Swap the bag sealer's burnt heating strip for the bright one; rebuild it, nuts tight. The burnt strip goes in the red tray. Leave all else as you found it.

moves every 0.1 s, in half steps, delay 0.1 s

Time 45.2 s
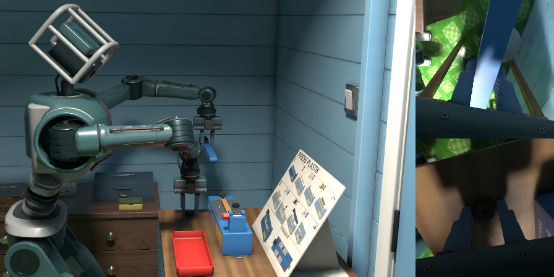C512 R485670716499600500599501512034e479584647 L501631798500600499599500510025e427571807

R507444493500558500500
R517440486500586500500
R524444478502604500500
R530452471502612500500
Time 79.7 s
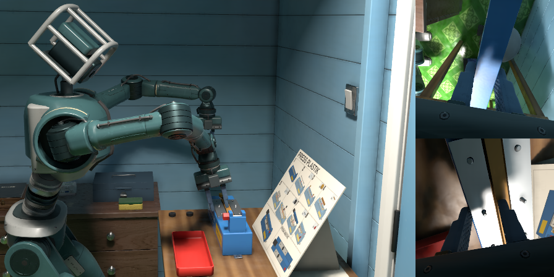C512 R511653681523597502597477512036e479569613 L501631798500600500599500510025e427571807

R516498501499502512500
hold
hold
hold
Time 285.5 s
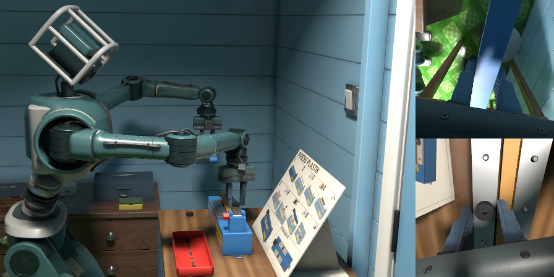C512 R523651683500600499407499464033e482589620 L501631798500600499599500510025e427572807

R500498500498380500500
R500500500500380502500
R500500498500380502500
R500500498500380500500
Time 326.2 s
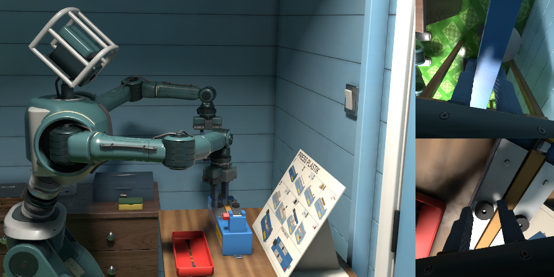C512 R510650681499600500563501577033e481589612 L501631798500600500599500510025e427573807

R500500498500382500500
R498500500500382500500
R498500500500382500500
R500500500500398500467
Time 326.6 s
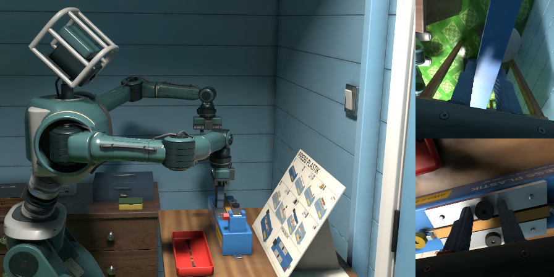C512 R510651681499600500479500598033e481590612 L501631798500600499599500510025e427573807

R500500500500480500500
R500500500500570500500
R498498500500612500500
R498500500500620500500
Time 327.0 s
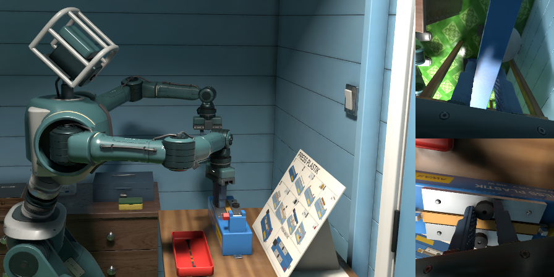C512 R510651681499600500463499593024e481590612 L501631798500600500599500510025e427573807

R498498500500618500500e502492502
R498498500500618500500
R498498500500620500500
R498498502500620500500
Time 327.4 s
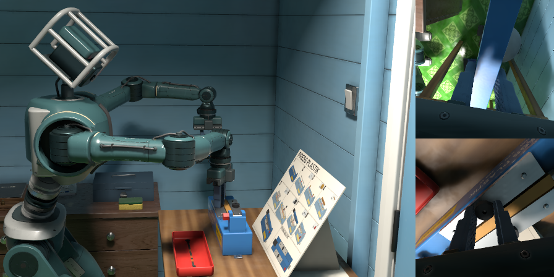C512 R510651681499600500539500592024e481589612 L501631798500600500599500510025e427573807

R498498502500618500500
R500498502500618500500
R500498502500620500500
R500498502500620500500
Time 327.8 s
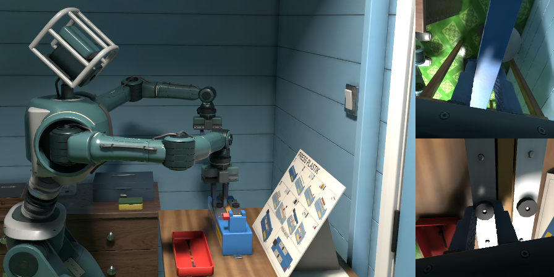C512 R510651681499600500599501517024e481589612 L501631798500600500599500510025e427573807

R500500502500618500500
R500500502500620500500
R500500502500620500500
R500498502500620500500
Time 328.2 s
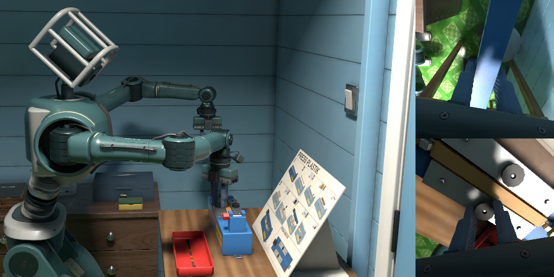C512 R510651681499600500575501434024e481590612 L501631798500600500599500510025e427573807

R500500502500620498500e500492498
R500500502500620498500
R500500502500620500500
R500498500500618500500
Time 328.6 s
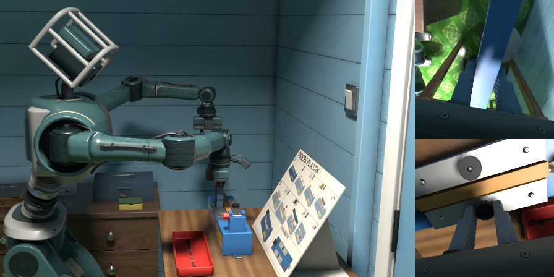C512 R510651681499600500495500400024e481589612 L501631798500600500599500510025e427573807

R500498500500620500500
R500500500500620500500
R500498500500620500500
R500498500500612500500
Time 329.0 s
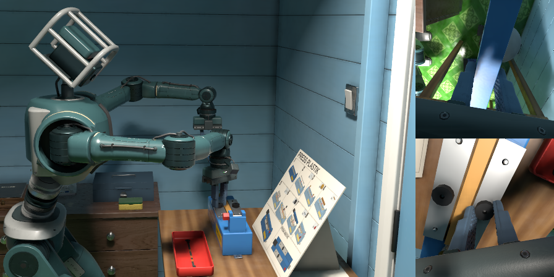C512 R510651681499600500419499442024e481589612 L501631798500600500599500510025e427573807

R500498500500570500500
R500498500500524500500
hold
hold
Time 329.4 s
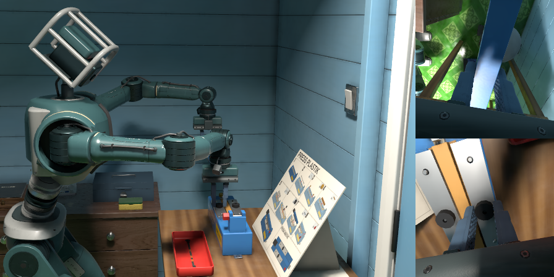C512 R510651681499600500400499491024e481590612 L501631798500600500599500510025e427573807

R500498500500450500510
R500498500500400500500
R500500500500382500500
R500502500500382500500
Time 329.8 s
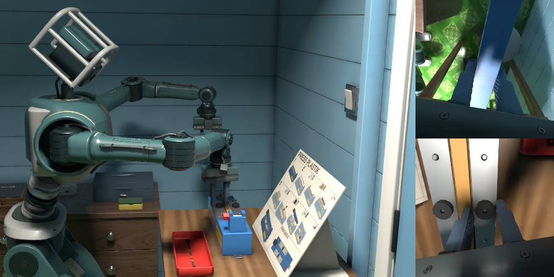C512 R510651681499600500410499456034e481590612 L501631798500600499599500510025e427573807

R500500500500382500500e500494498
R500500498500380500500
R500500498500380500500
R500500500500380500500
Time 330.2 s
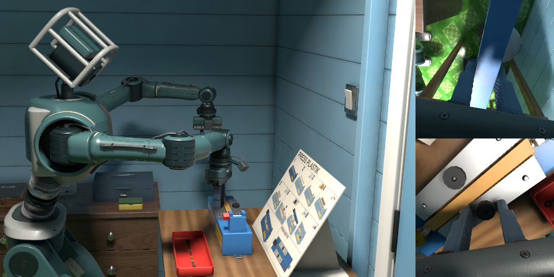C512 R510651681499600500477500403034e481589612 L501631798500600499599500510025e427573807

R500500500500382500500
R498500500500380500500
R498500500500382500500
R500500500500380500500
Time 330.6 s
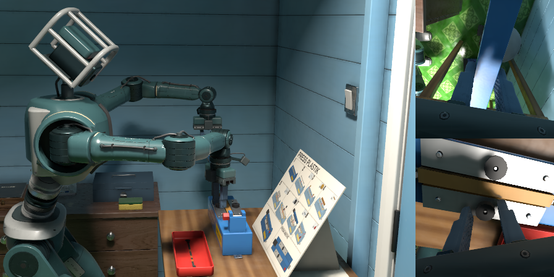C512 R510651681499600500562500421034e481590612 L501631798500600499599500510025e427573807

R500500500500382500500
R500498500500380500500
R500498498500380500500
R500500498500382502500
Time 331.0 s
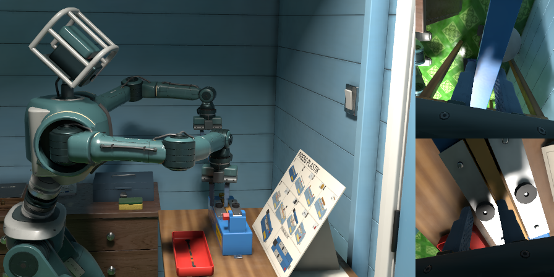C512 R510651681499600500599501488034e481590612 L501631798500600500599500510025e427573807

R500500500500382502500
R500500502500382500500e500494500
R500500500502380500500
R500500500500380500500
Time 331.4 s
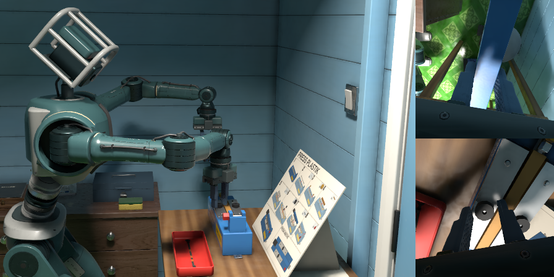C512 R510651681499600500572501570034e481590612 L501631798500600500599500510025e427573807

R500500500500380500500
R500500500500380500500
R500500498500382500500
R500500498500398500466
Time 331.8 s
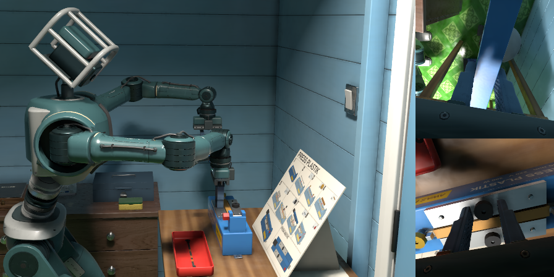C512 R510651681499600500479500598034e481590612 L501631798500600499599500510025e427573807

R500500500500480500500
R500500500500568500500
R500500500500612500500
R498498500500618500500e502492502
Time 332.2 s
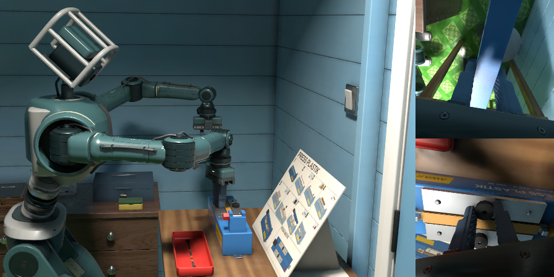C512 R510651681499600500453499588024e481590612 L501631798500600500599500510025e427573807

R498500500500618500500
R498500500500620500500
R500500500500620500500
R500500502500618500500
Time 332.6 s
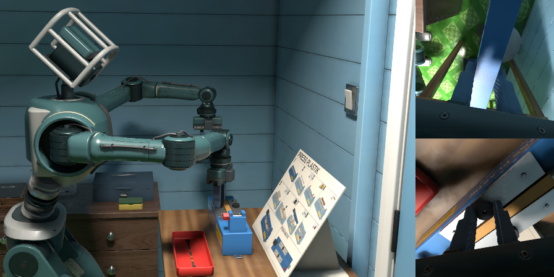C512 R510651681499600500550500587023e481589612 L501631798500600499599500510025e427573807

R500500502500618500500
R500500502500620500500
R500500502500620500500
R500500502500618500500
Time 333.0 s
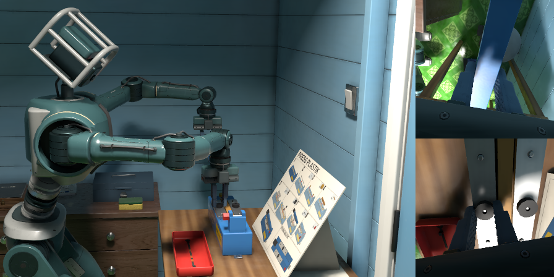C512 R510651681499600500596501527023e481590612 L501631798500600500599500510025e427573807

R500500500500620500500
R500500500500620500500
R500500500500620500500e500492498
R498500500500620500500
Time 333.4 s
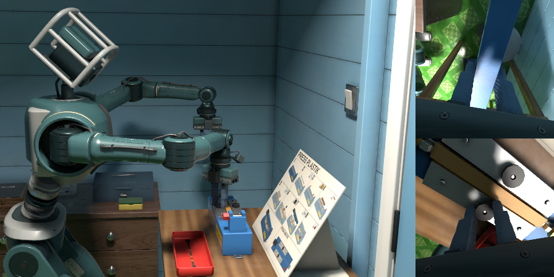C512 R510651681499600500582501442022e481590612 L501631798500600500599500510025e427573807

R498500500500620500500
R498500500500620500500
R498500500500618500500
R498500500500618500500
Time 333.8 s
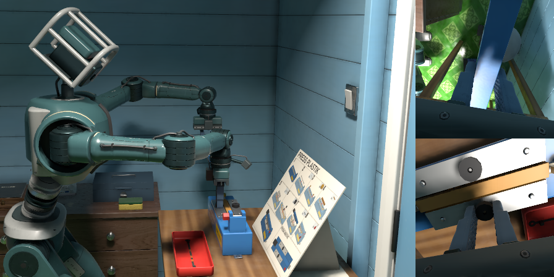C512 R510651681499600500494500400022e481589612 L501631798500600500599500510025e427573807

R498500502500618500500
R498500502500618500500
R498500502500620500500
R498500502500612500500
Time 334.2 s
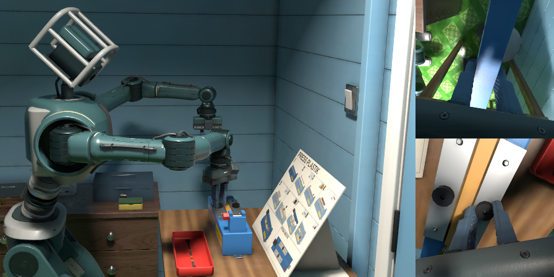C512 R510651681499600500419499441022e481589612 L501631798500600500599500510025e427573807

R498500502500570500500
hold
R500500502500504500500
hold
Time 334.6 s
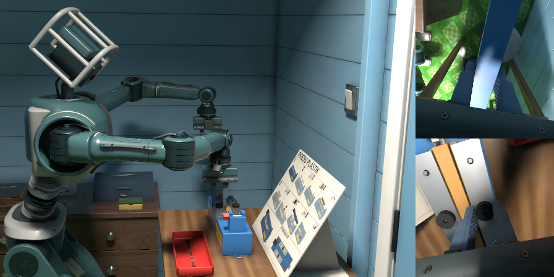C512 R510651681499600500400499491022e481590612 L501631798500600500599500510025e427573807

hold
R500500502500452500511
R500500502500404500500
R498500500500386502500
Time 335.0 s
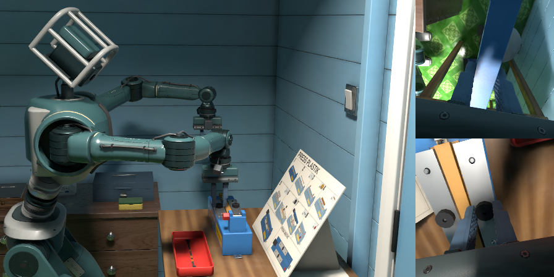C512 R510651681499600500402499479023e481590612 L501631798500600500599500510025e427573807

R500498498500384500500
R500498498500386500500
R500500500500386500500e502492502
R500500500500386500500
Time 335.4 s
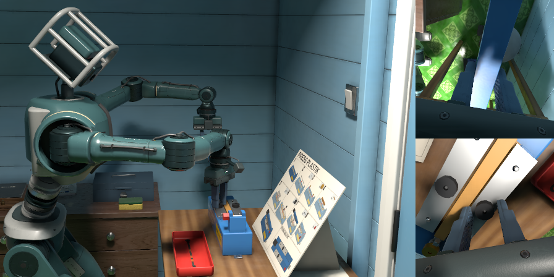C512 R510651681499600500452499412033e481590612 L501631798500600500599500510025e427573807

R500500500500386500500
R500500500500388500500
R500500500500386500500
R500500500500386500500
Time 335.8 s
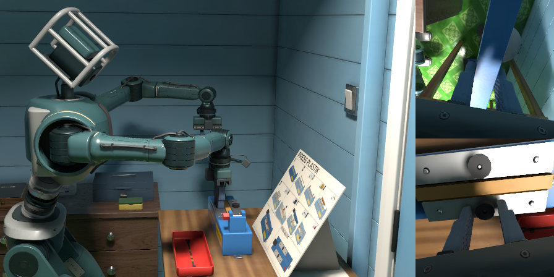C512 R510651681499600500524500403033e481589612 L501631798500600500599500510025e427573807

R500500500500386500500
R500500500500388500500
R500500498500388500500
R500500498500386502500
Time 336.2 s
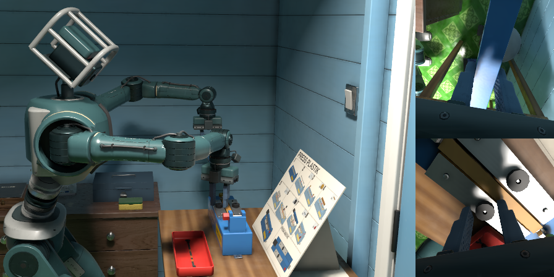C512 R510651681499600500593501464033e481590612 L501631798500600500599500510025e427573807

R500500500500386502500
R498500500500386500500
R500498500500388500500
R500498500500386500500
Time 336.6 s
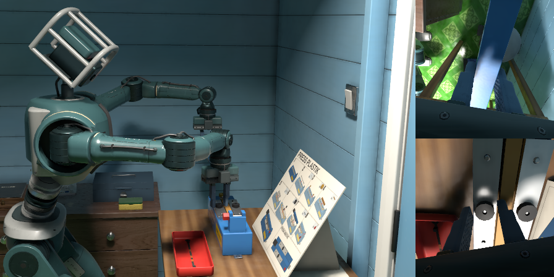C512 R510651681499600500593501538033e481590612 L501631798500600500599500510025e427573807

R500500500500386500500
R500500500500386500500
R500500500500386502500
R500500500500386502500e500494500
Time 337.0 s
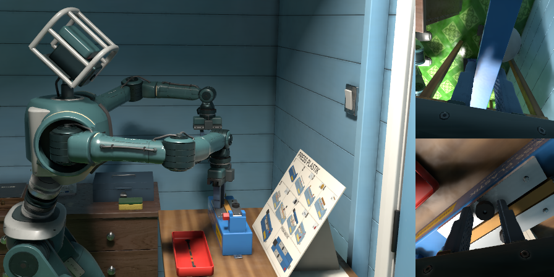C512 R510651681499600500522501598033e481590612 L501631798500600500599500510025e427573807

R500500500500386500500
R500498500500388500500
R500500500500402500467
R500500500500484500500
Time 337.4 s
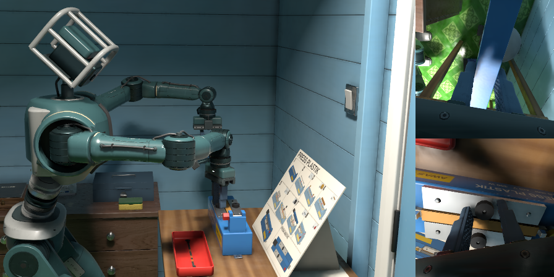C512 R510651681499600500450500587033e481589612 L501631798500600499599500510025e427573807

R500500498500562500500
R498500498500562500500
R498500500500526500500
hold
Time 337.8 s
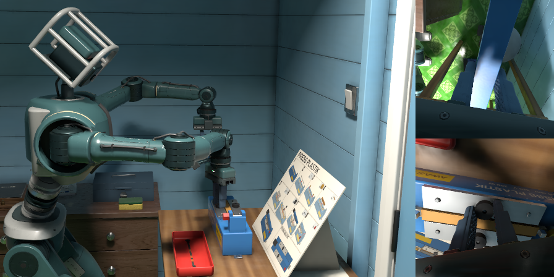C512 R510651681499600500452500588023e481590612 L501631798500600499599500510025e427573807

hold
R498500500500550500500
R498500500500600500500
R498500500500616500500
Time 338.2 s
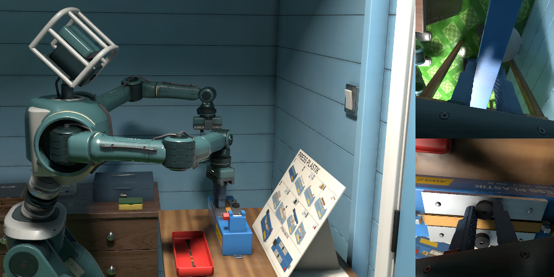C512 R510651681499600500458500591023e481590612 L501631798500600500599500510025e427573807

R498500500500620500500
R498500500500620500500e500492498
R498500500500620500500
R498500500500620500500
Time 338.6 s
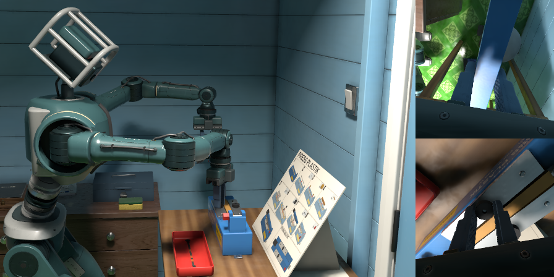C512 R510651681499600500553501585023e481589612 L501631798500600500599500510025e427573807

R498500500500620500500
R498500500500618500500
R498500500500620500500
R500500500500620500500
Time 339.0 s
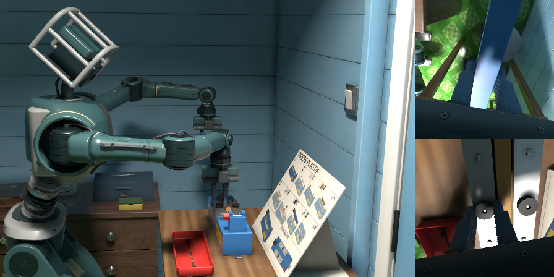C512 R510651681499600500599501512023e481589612 L501631798500600500599500510025e427573807

R500500500500620498500
R500500500500618498500
R500500500500620500500
R500500500500620500500
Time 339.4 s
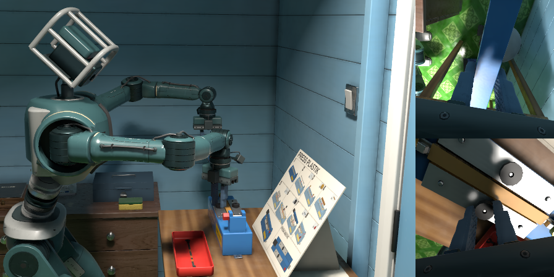C512 R510651681499600500579501438023e481590612 L501631798500600500599500510025e427573807

R500500500500620500500
R500500500500620500500
R500500500500616500500e502490502
R500500500500598500500
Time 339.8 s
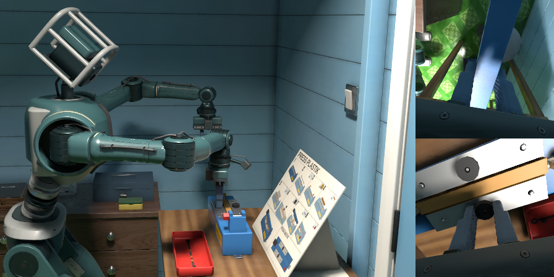C512 R510651681499600500489500401023e481590612 L501631798500600499599500510025e427573807

R500500500498578500500
R500500500498570500500
R500500500500568500500
R500500500500568500500
